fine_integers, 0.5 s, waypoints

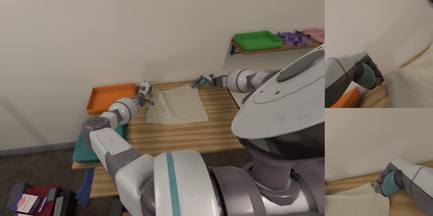R 1035 -79 814, 11 77 -62, 99 -14 0, 0, tips 22 50 154, 30 63 155, 11 61 155. L 1029 282 828, 68 -17 -71, -69 17 -70, 0, tips 17 -49 153, 29 -58 153, 9 -63 155. Base. Camera -30 212 1660, 71 -1 -71, -8 -99 -6
103482,-7871,81416,-18215,-15761,-8780,0,2226,4971,15370,3040,6323,15514,1057,6055,15470,102861,28231,82806,-15649,20057,-8195,0,1654,-4859,15324,2919,-5752,15289,862,-6309,15472,0,0,0

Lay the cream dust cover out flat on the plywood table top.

103467,-7877,81425,-18228,-15742,-8768,0,2611,8932,13386,2753,3474,14096,685,4764,14686,102762,30210,84789,-16194,20720,-7317,3694,2147,-2960,15318,3018,-8598,15442,583,-8579,15436,-70,18,6
